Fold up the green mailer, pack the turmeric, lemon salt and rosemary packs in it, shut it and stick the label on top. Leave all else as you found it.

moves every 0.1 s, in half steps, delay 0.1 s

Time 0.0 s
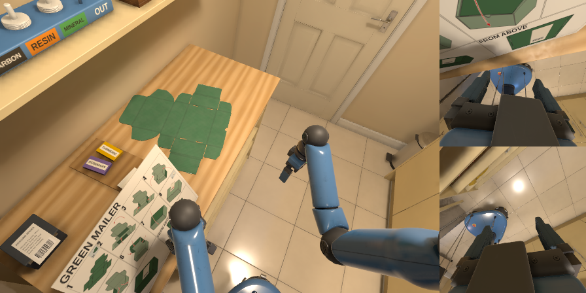C555 R588702363500600500576500565094e598669287 L491702297500600500576500565094e511667224

hold
R500494500 L500494500
R500480500e500482500 L500480500e500482500
R500464500e500464500 L500464500e500464500
R500458500e500456500 L500458500e500456500
R501464498e501460498 L501464498e501460498
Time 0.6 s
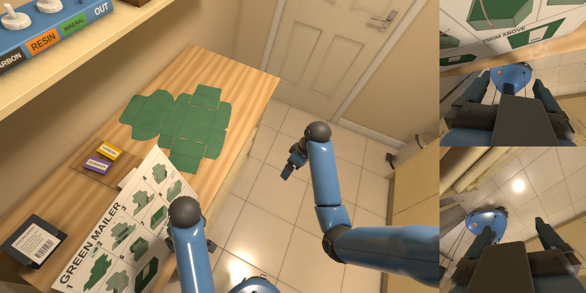C555 R587697363500600500576500565094e598665288 L491697298500600500576500565094e511663224

R501476498e501472498 L501476498e501472498
hold
hold
hold
hold
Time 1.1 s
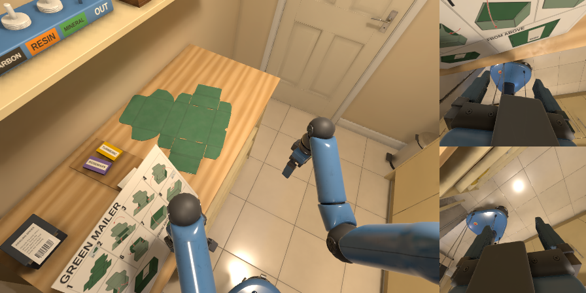C555 R588693362500600500576500565094e598659287 L491693297500600500576500565094e511657223

R500498500
B500499500
B502496501
B504490503
B506484505
B508478507
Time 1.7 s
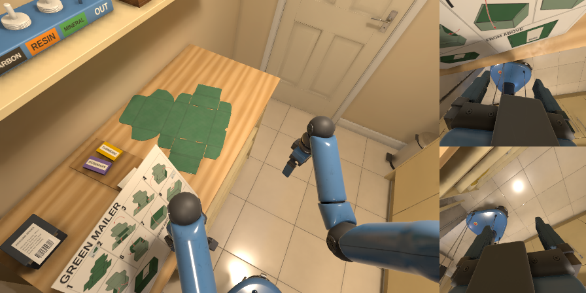C555 R588692364500600500576500565094e599659289 L492693298500600500576500565094e512657225

B510473509
B513468510
B515463512
B516459514
B517455515
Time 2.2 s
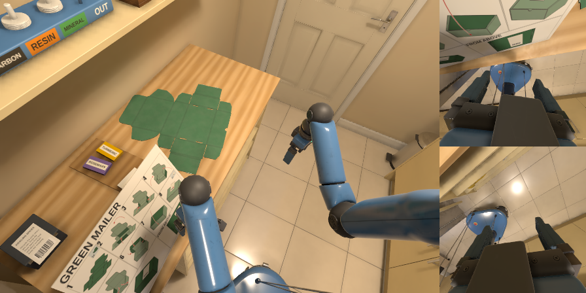C555 R591693380500600500574500568094e604659305 L497693311500600500574500568094e520657238

B519451516
B521446517
B523443518
B524440519
B524438520
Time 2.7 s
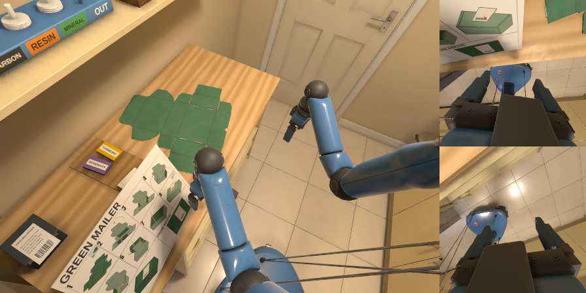C555 R594692404500600500570500572094e612659334 L504693330500600500570500572094e533657262

L499500502 B525436521
B526435521
B526435521
B527434522
B527434522
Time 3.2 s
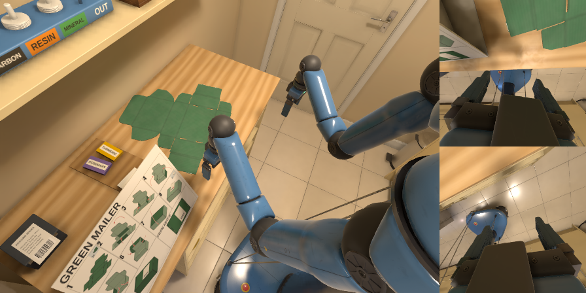C555 R596693443500600500563500578094e620659371 L514693361500600500563500577094e547657292

B526433521
B525435521
B525436521
B525438520
B523441519
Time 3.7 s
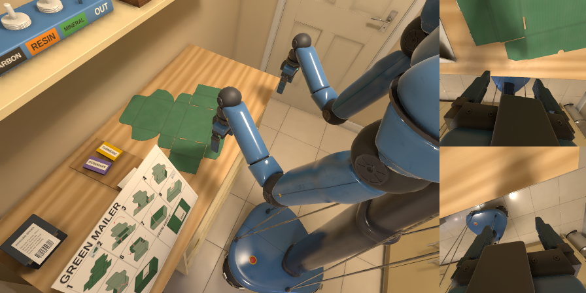C555 R595693479500600500556500583094e625659410 L520693391500600500557500582094e558657325

B522444518
B521447517
B520451516
B518455515
B516458513
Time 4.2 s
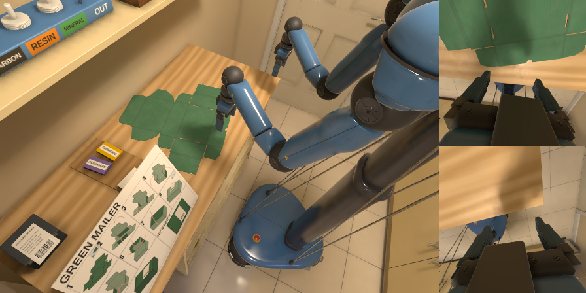C555 R592693507500600500551500586094e627659442 L522693414500600500551500586094e566657353

B514463512
B512468510
B510474508
B508480507
B506485505
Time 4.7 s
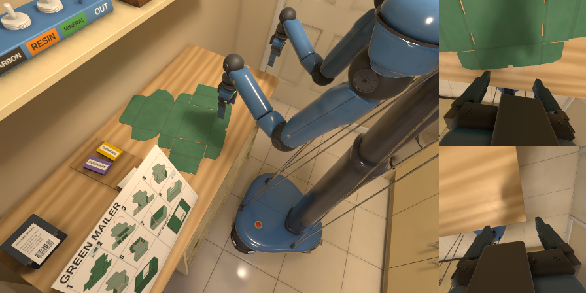C555 R589693529500600500547500588094e627659463 L524693433500600500547500588094e570657371

B503490503
hold
hold
hold
hold
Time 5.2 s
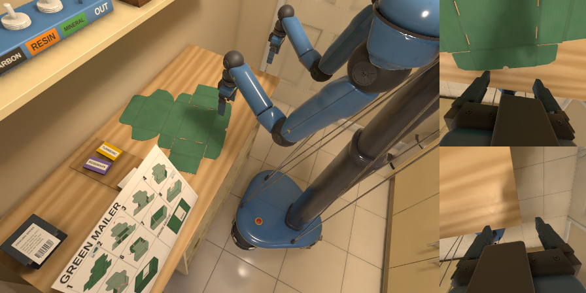C555 R588693533500600500546500589094e626659467 L524693436500600500546500589094e570657375

hold
hold
hold
hold
hold
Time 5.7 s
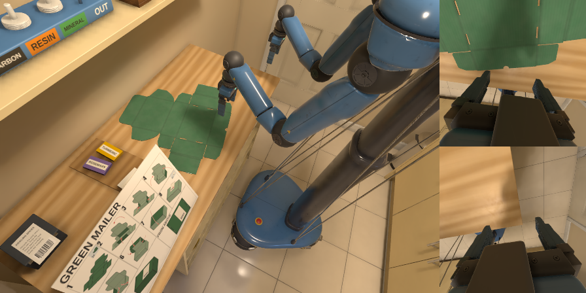C555 R588693533500600500546500589094e626659467 L524693436500600500546500589094e571657375

hold
E507501
E528506
E560512
E593518
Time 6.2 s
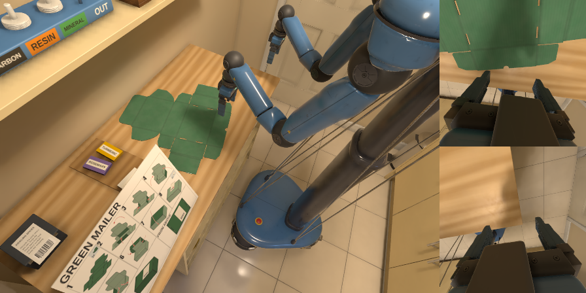C555 R588693533500600500546500589094e626659467 L524693436500600500546500589094e571657375

E616523
E623524
E613522
E587517
E552511
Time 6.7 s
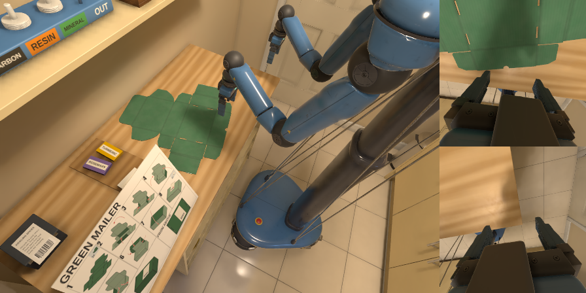C555 R588693533500600500546500589094e626659467 L524693436500600500546500589094e571657375

hold
hold
hold
hold
hold
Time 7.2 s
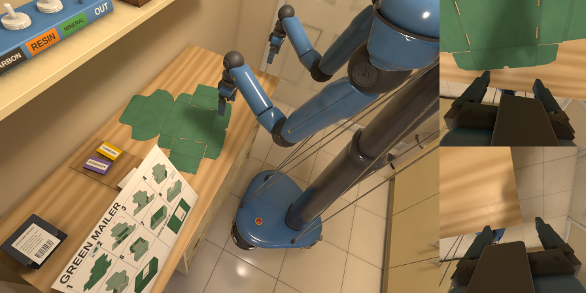C555 R588693533500600500546500589094e626659467 L524693436500600500546500589094e571657375

hold
R487502489509498505460 L495502494507498505460
R470508479513498509460 L489506489511498509460
R448512463507496505460 L482510480505496506460
R428516449498494500500 L475514474498496498500
R415522441494492497460 L467520469496494496460
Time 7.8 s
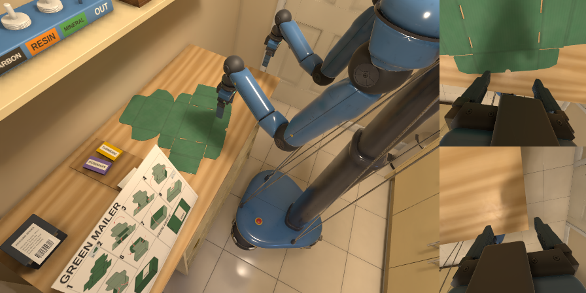C555 R580695527496600505544497590082e627660463 L521694433496600504544498590086e572658372

R405524440492492497460 L458522466494492497460
R403524438494492499460 L456524460496492498460
R403524436498492502460 L453526457500490502460
R405522434500492504468 L453528453500490502465
R406520431500490504500 L453526451500490502500
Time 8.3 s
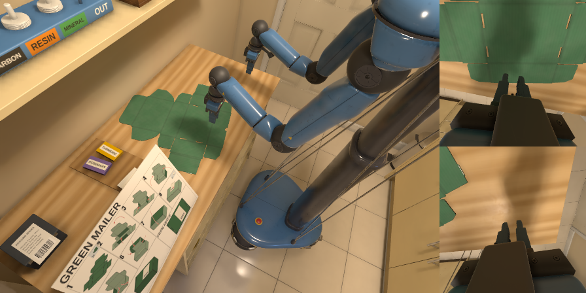C555 R556701511498600501538500593018e619659463 L510701424498600501538500593021e569658370

R405522434500490504500 L451526453500490504500
R403524436500492504500 L451528455500490504500
R403524436500492502500 L451526455500490504500
R403524436500492502500 L451526455500492504500
R403522436498492504500 L455524456500492502500
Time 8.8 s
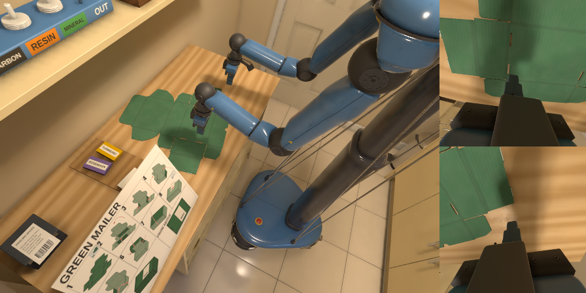C555 R527708491496600502529499596000e606655461 L496709409495600501528500596000e566658367

R405520436498492504500 L460522460500492502500
R411520441500492504500 L466518467500492502500
R422518448500494504500 L473514475500494502500
R442512462500494502500 L480510482500496502500
R461506476500496502500 L489508487
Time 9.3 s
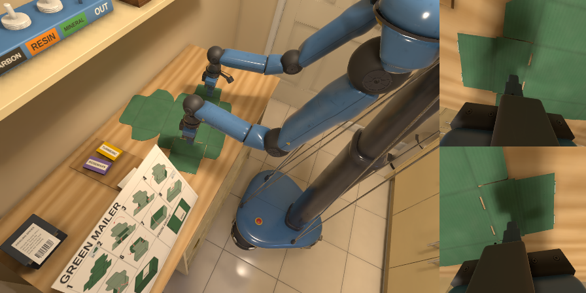C555 R504714474494600502522500598000e587646459 L486714400494600502521500598000e562657365

R481502490 L495502494
L500500498
hold
hold
R500510500 L500508500
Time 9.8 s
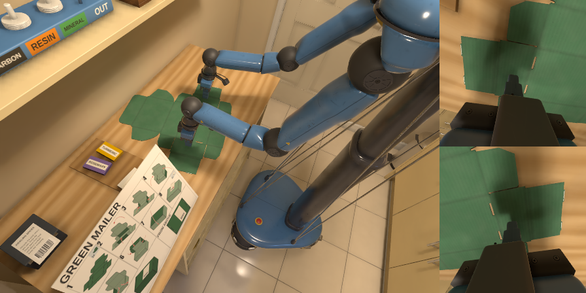C555 R500715472493600502521500598000e582642458 L485715399493600501521500598000e561657365

R500520500 L500518500
R500524500 L500522502500498502500
R500524502 L500524502
R500522502 L500524502
R502520500 L500518502
